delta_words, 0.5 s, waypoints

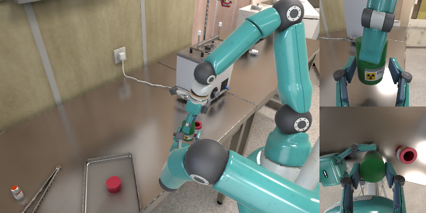R 110 586 672, -14 99 8, 46 0 89, 48. L 112 630 675, 35 0 94, 94 0 -35, 65. Camera 710, 0 60 80, 100 0 0

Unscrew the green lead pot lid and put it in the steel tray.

R right 13 up 16 away 50 cw 4 close 9 L right 0 tipaway 0 open 13
